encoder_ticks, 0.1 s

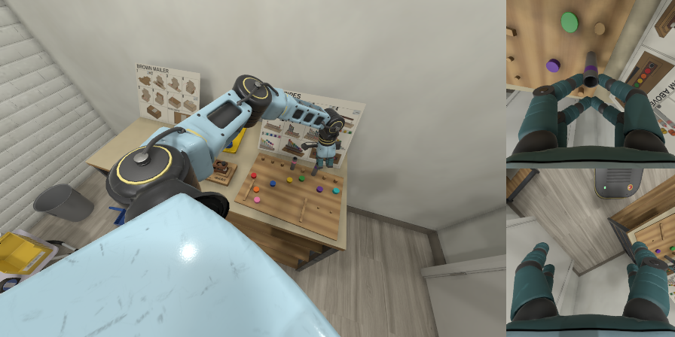R joints -12 123 35 120 128 -90 -46, 365 -263 406, 0 0 -100, 0 100 0, 112, tips 19 -66 131, 19 66 131, -19 66 131, -19 -66 131. L joints 88 33 -116 60 -72 54 68, 613 233 95, 15 -15 -98, 71 70 0, 14, tips 19 15 130, 19 -15 131, -19 -4 127, -19 6 127. Torso joints 728. Base. Head 52 53. Camera 100 59 660, 37 48 -80, 79 -61 0
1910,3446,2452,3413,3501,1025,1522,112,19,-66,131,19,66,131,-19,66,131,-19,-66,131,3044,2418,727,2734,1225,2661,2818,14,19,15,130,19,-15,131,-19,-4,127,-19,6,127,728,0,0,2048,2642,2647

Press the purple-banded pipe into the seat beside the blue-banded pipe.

1911,3445,2452,3414,3501,1024,1523,112,19,-66,131,19,66,131,-19,66,131,-19,-66,131,3101,2461,726,2805,1216,2693,2845,0,19,-12,116,19,25,104,-19,25,106,-19,-22,107,728,0,0,2048,2641,2647
